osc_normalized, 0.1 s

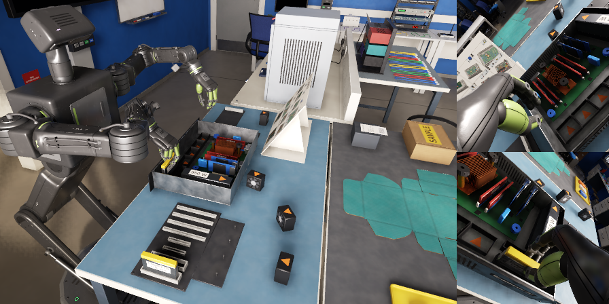R 315 102 88, 0 -1 -100, 100 -1 0, 10, tips 14 33 125, 23 58 125, 6 58 125, -10 43 56, -22 41 51. L 349 398 192, 1 0 -100, -96 26 -1, 13, tips 15 -33 125, 24 -61 125, 7 -61 125, -10 -40 66, -22 -39 60. Base. Camera 789 -716 745, -24 80 -56, 95 30 3

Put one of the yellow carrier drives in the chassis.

[0.000, -0.003, -0.017, 0.000, 0.000, 0.000, 1.00, 0.003, 0.006, -0.003, 0.000, 0.000, 0.000, 0.000, 0.000, 0.000, 0.000, 0.000, 0.000, 0.000, 0.000, 0.000, 0.000, 0.000, 0.000, 0.000, 0.000, 0.000, 0.73, 0.000, 0.000, 0.000, 0.000, 0.000, 0.000, 0.000, 0.000, 0.000, 0.000, 0.000, 0.000, 0.000, 0.000, 0.000, 0.000, 0.000, 0.000]
